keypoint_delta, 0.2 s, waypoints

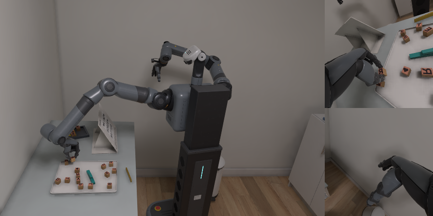R 11 628 1855, 0 100 0, -32 0 95, 96, tips 17 -13 122, 29 106 123, 6 107 125, -18 107 121. L -414 900 1221, 0 100 0, -55 0 -84, 7, tips 16 -29 123, 25 -62 125, 6 -44 68, -13 -40 60. Base. Camera 959, 4 42 91, 100 -8 0

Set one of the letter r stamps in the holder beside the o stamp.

R501500500499500501499500501 L497476518502501509499501492t502491498i499509497m500500497r500500498 B500500500
